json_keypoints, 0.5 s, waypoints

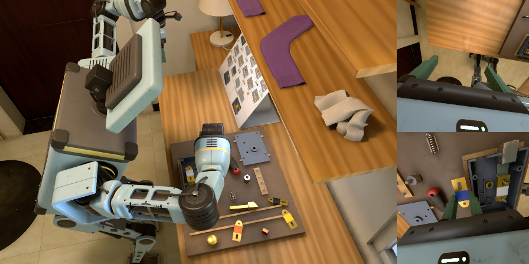R 459 -81 81, 1 0 -100, -100 -8 -1, 27. L 316 364 324, 0 0 -100, 0 -100 0, 110. Base. Camera 383 -764 1152, 2 63 -78, 99 -13 -7
{"right": {"points": [458.5, -80.3, 201.3, 482.9, -78.9, 81.5, 436.0, -82.7, 81.1]}, "left": {"points": [316.4, 364.4, 444.4, 316.4, 299.3, 324.5, 316.4, 429.3, 324.3]}, "base": [0.0, 0.0, 0.000]}

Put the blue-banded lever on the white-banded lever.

{"right": {"points": [364.2, -64.9, 199.8, 385.9, -64.4, 79.9, 343.8, -66.6, 79.7]}, "left": {"points": [316.5, 364.5, 444.3, 316.5, 299.4, 324.3, 316.6, 429.4, 324.2]}}
